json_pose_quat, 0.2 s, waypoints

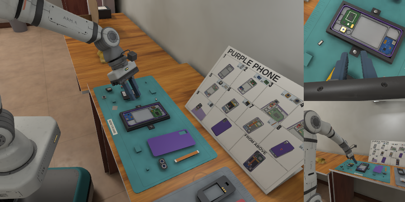R 532 116 54, 44 -32 -84, -60 -80 0, 23. Base. Camera 529 -441 513, 9 75 -66, 100 -7 6
{"arm": {"position": [0.532, 0.116, 0.054], "rotation": [0.089, 0.910, -0.302, 0.269], "gripper": 0.023}, "base": [0.000, 0.000, 0.000]}

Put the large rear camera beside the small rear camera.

{"arm": {"position": [0.511, 0.124, 0.054], "rotation": [0.067, 0.932, -0.225, 0.276]}}
